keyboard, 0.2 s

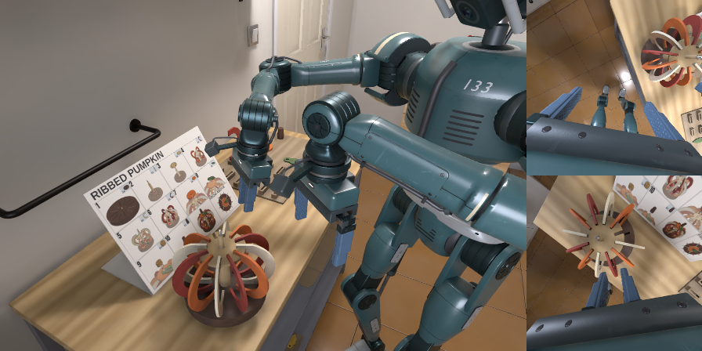R -44 473 619, -14 99 -7, -41 1 91, 24. L 90 393 427, 0 100 0, -41 0 91, 110. Base. Camera 719, 0 54 84, 100 1 0

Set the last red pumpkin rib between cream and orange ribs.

R> a3 f3 w26 k2 e14 l1
